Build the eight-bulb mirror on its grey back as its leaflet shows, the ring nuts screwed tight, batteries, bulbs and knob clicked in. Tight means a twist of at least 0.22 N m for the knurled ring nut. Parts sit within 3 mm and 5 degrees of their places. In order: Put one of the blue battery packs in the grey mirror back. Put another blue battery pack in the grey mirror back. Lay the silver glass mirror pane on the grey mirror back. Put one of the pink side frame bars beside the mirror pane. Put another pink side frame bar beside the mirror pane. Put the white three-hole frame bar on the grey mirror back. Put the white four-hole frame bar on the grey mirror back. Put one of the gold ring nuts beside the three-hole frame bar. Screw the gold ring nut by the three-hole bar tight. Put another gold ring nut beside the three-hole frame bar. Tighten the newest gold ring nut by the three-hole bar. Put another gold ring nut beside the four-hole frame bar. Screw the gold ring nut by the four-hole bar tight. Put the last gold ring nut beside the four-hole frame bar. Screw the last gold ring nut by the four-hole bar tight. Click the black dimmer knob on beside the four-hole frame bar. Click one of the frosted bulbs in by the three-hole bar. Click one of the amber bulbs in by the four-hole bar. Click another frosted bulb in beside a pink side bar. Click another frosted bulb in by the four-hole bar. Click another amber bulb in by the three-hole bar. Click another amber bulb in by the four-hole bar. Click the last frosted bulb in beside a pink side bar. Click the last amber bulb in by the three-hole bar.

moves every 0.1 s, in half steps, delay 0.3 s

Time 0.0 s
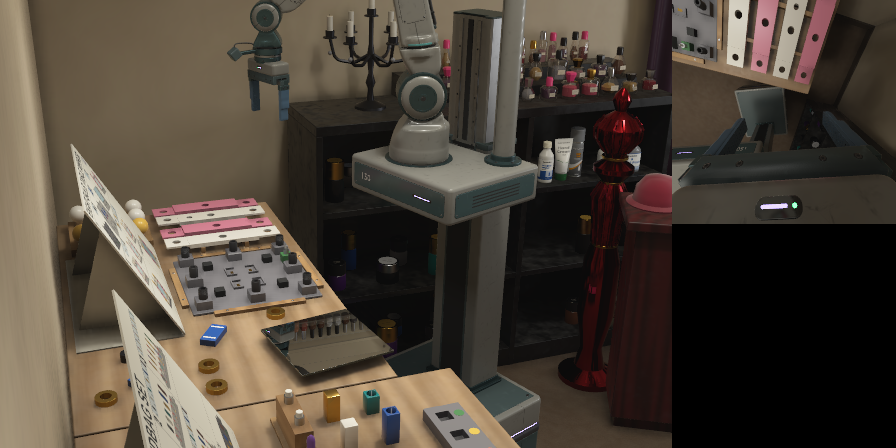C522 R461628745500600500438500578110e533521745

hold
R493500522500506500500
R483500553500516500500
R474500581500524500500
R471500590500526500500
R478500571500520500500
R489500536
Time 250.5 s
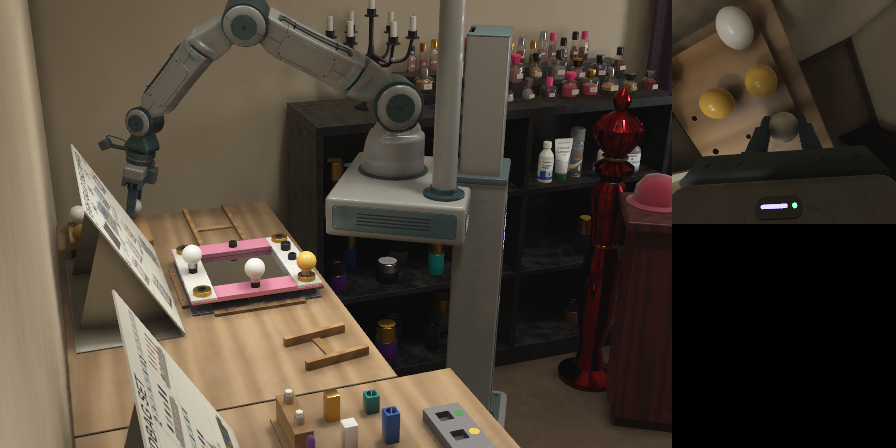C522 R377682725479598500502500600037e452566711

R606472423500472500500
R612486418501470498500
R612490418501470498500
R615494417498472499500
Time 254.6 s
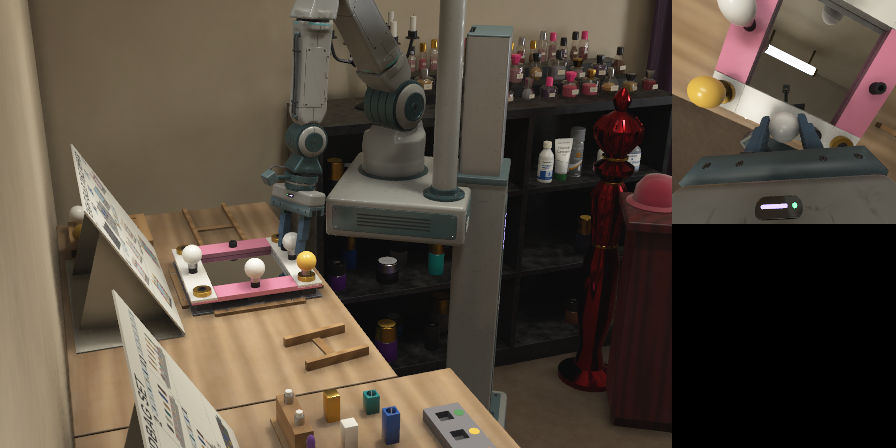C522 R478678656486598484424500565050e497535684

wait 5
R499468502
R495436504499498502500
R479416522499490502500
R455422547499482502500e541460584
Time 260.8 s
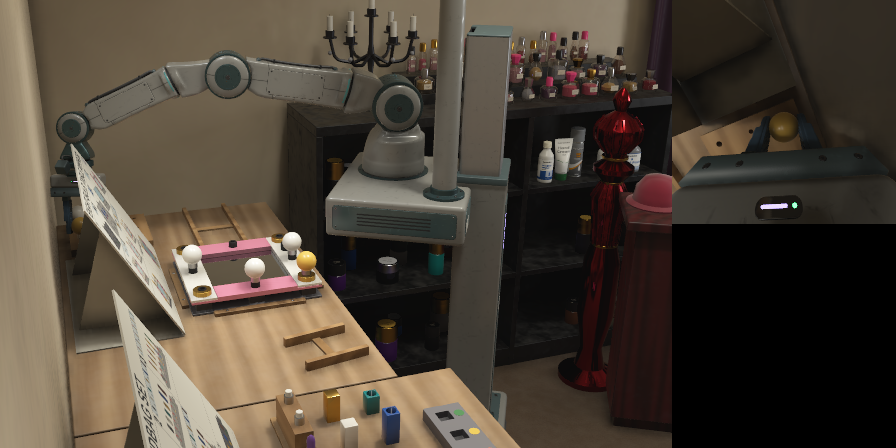C522 R359678684500598478400500497037e441596711

R611452512501524498500
R614466471501524498500
R605482432501524498500
R593494407499524497500
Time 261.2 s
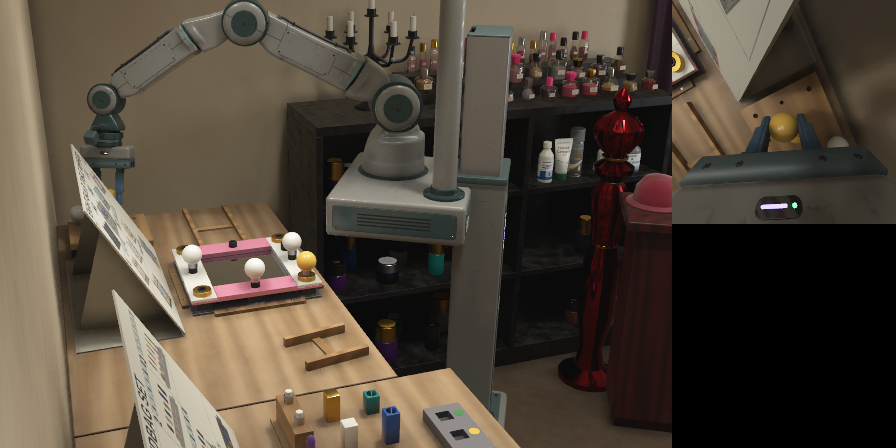C522 R375666695498598478400499507037e451568716

R578504393499524497500
R570508388501524498500
R564512382500522500500
R561514380500522500500
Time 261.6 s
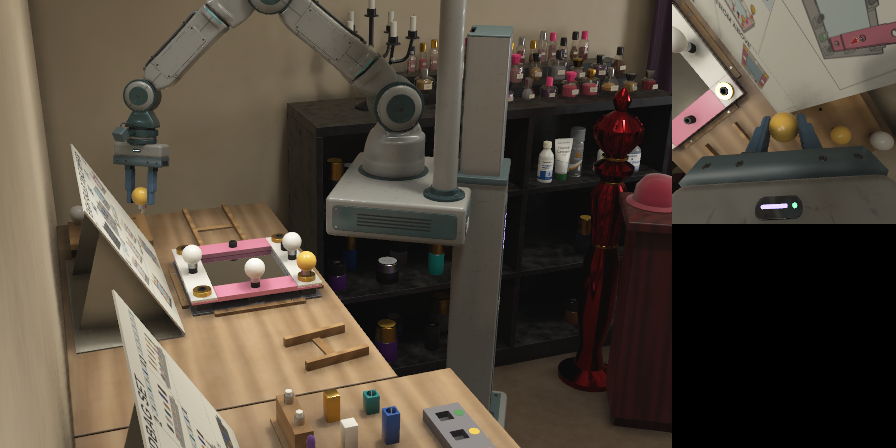C522 R396662681495598479403500524037e464551710

R558514380500524500500e538500415
R557510382500524500500e542502413
R559510381500524500500e543506414
R561512382500524500500e547510416
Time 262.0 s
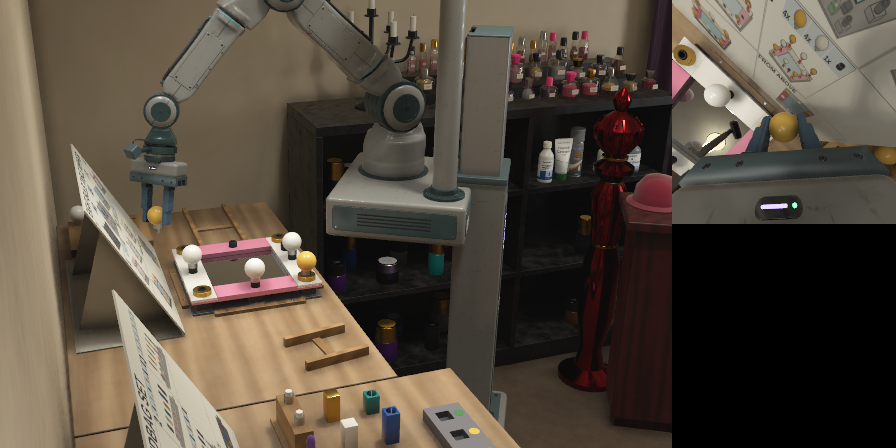C522 R408665657492598480408500539037e471547696

R566516386498524499500e551516416
R570518388498524499500e556518420
R570516395500522500500
R565514409500520500500
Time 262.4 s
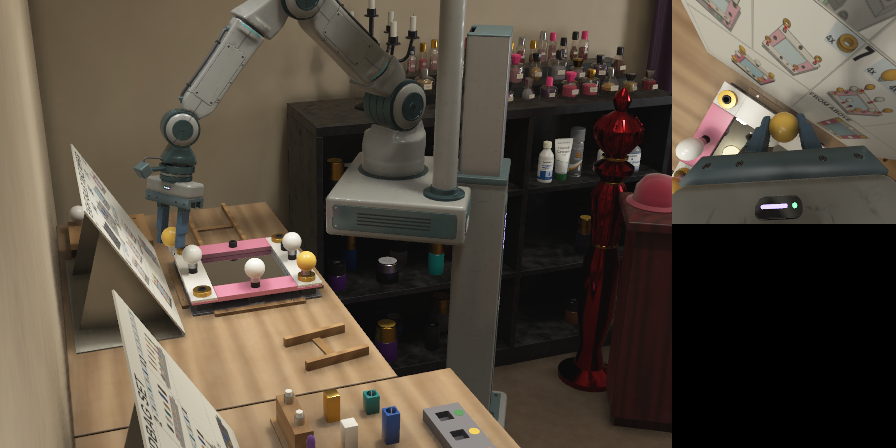C522 R420667633489598482416500554037e480549679

R541510443500512500500
R516504479
hold
hold
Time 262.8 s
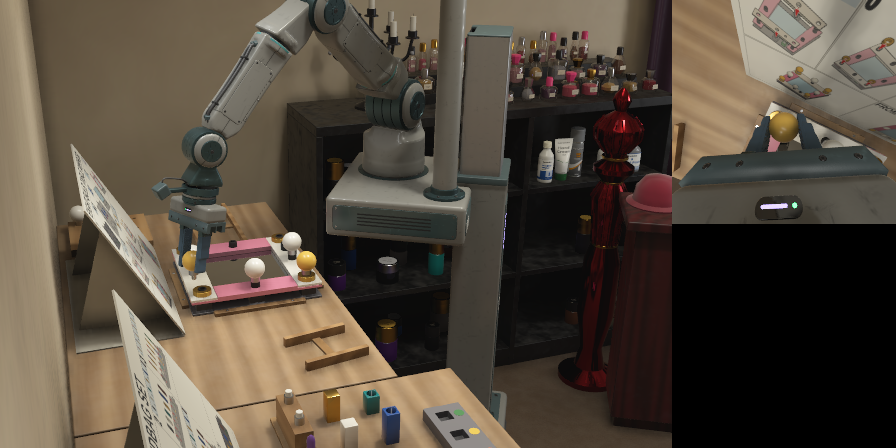C522 R434670613486598484425500566037e491552663

hold
R507512507
R513522513501502498500
R511524512
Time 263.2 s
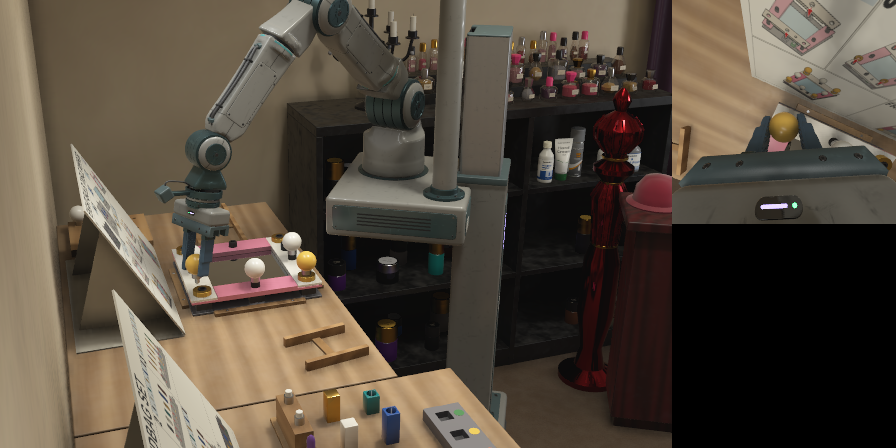C522 R435671613486598484425500567037e493553661

R504518505
R500520500
R500524500
R500526500
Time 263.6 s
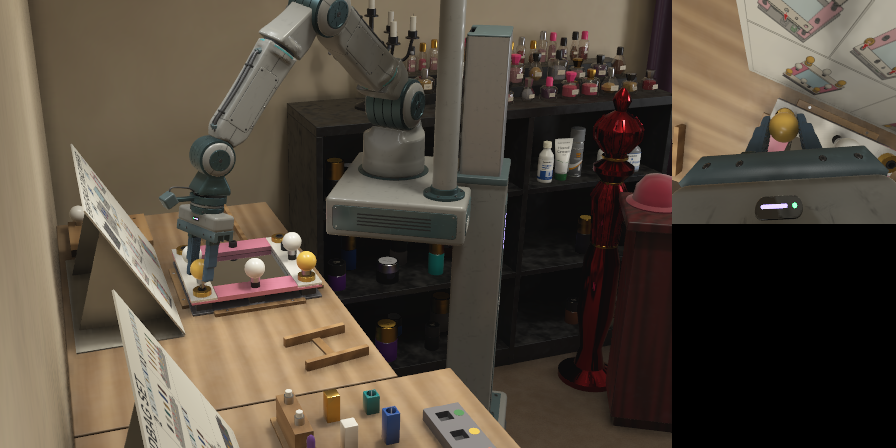C522 R436674614487598485426501567037e492554661

R500524500
R500526500
hold
hold
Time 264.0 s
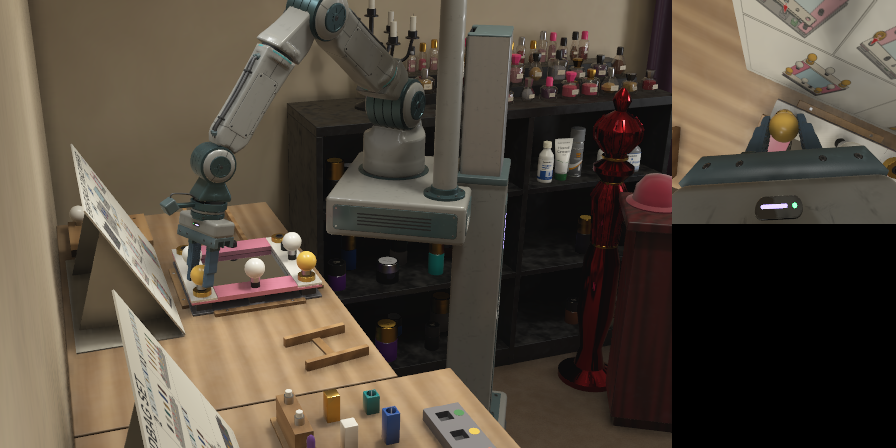C522 R436677614486598484426500567037e491556660

R500532500
R500536500
hold
R499534497502500497500
hold
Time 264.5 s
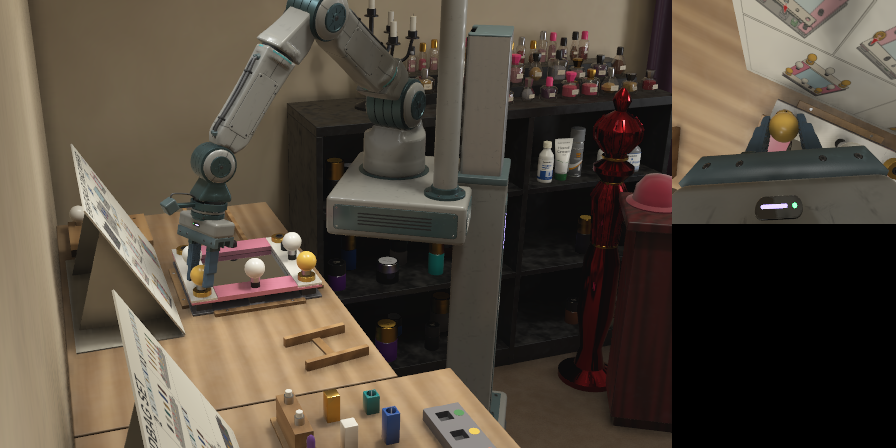C522 R436677614486598484426500567037e491556660

hold
R500516500
R502500501
R502498501
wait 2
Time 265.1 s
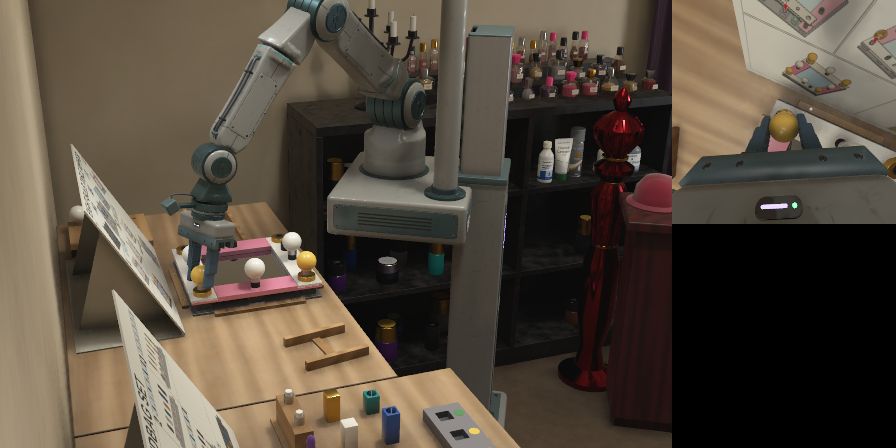C522 R436677614486598484426500567037e491556660

R500498500501500498514
R500500500
hold
hold
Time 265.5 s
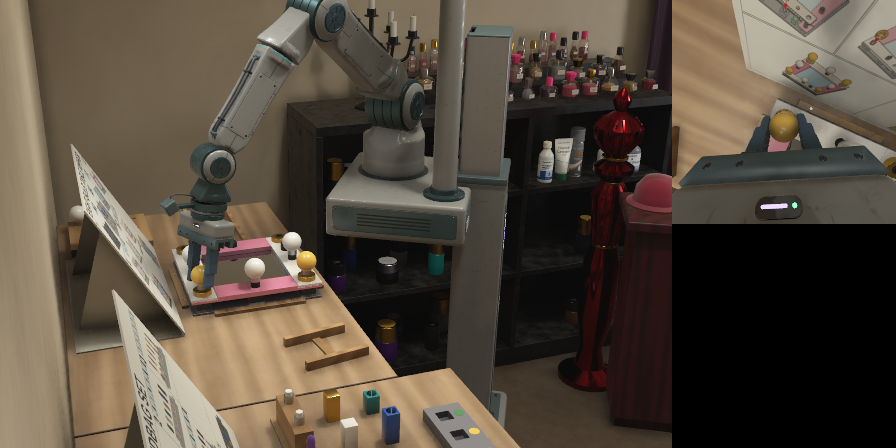C522 R436677614487598485426500567037e491556660

hold
hold
hold
hold
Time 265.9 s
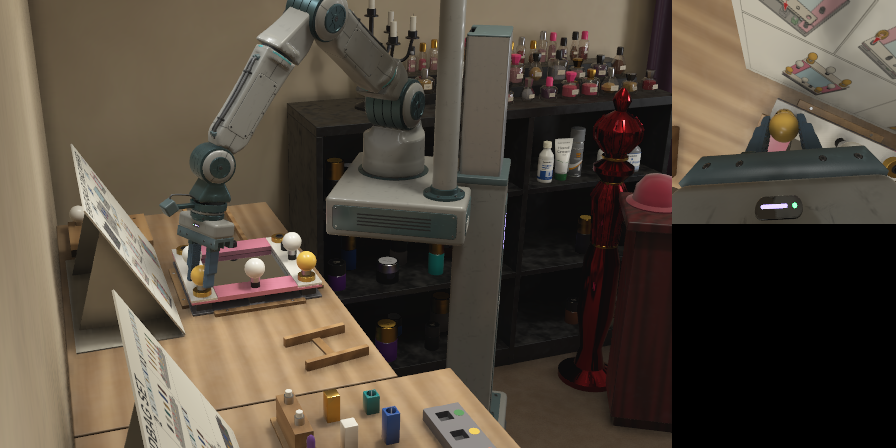C522 R436677614487598485426500567048e491556660

hold
R502466501
R500432507
R497424541499508502500
R495446582500516500500
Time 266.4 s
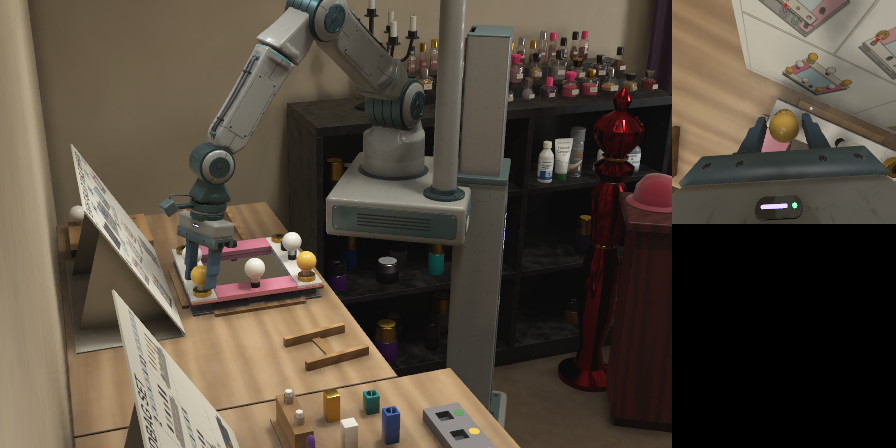C522 R436677614487598485426501567051e491556660

R485470616500522500500
R474482630500524500500
R463492635500524500500e485472557
R454498635500524500500e478480553
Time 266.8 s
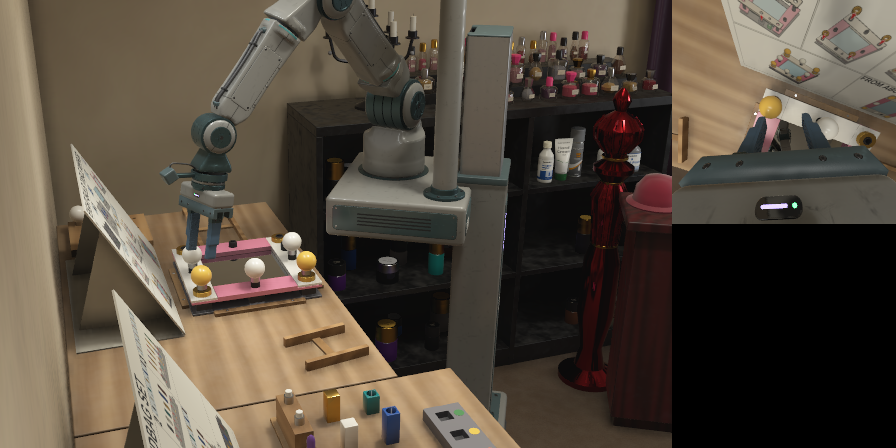C522 R436664625486598486431500572051e495547667

R445502631500524500500
R437504628500524500500
R428508623500524500500
R421510616502524501500
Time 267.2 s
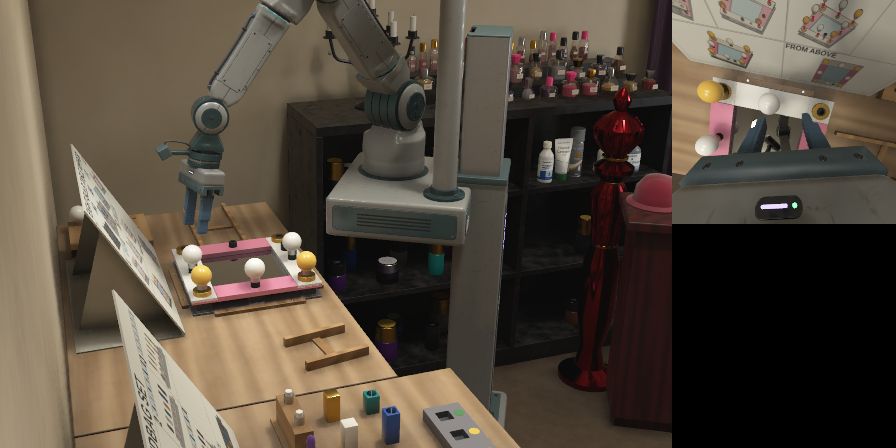C522 R428663651483598488444501583051e492540679

R412512608502524501500
R405512603502524501500
R398514596499524502500
R392516590499524502500e433550519
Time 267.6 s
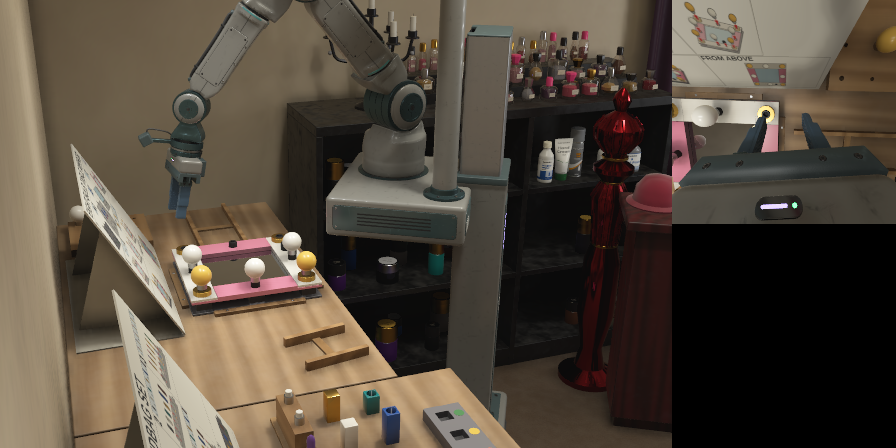C522 R413664676481598491459500591051e483541689

R387518580501524503500e432562513
R385520569502524501500e431572511
R388524556502522501500e432578513
R401524543499520502500e441576510
